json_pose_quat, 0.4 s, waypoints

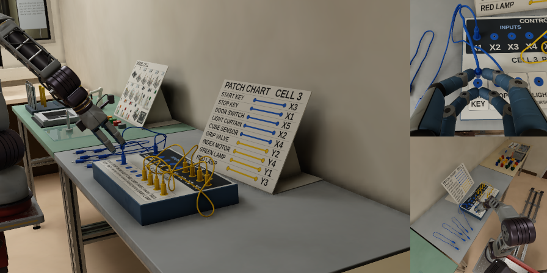R 649 -228 107, 55 0 -84, 1 -100 0, 8, tips 18 -12 146, 18 12 147, -18 6 145, -18 -6 146. Base. Camera 219 -1824 510, 41 88 -23, 90 -43 -6
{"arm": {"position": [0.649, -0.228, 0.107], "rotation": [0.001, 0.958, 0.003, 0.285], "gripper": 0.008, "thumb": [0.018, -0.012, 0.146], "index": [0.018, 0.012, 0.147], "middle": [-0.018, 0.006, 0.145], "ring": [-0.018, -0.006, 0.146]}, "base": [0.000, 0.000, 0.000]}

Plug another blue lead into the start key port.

{"arm": {"position": [0.650, -0.228, 0.100], "gripper": 0.000, "thumb": [0.018, -0.009, 0.145], "index": [0.018, 0.007, 0.145], "middle": [-0.018, 0.004, 0.144], "ring": [-0.018, -0.004, 0.144]}}
